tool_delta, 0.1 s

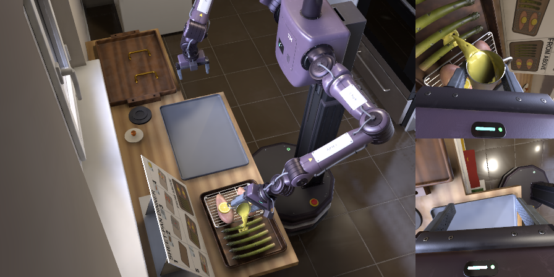R -73 1440 1541, 6 98 17, 97 -9 21, 110. L 108 1493 892, -63 78 7, -77 -63 13, 56. Base. Camera 1592, -1 78 63, 100 1 0

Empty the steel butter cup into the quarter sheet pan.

R500500500500500500500 L503500499494491492488 B500500500
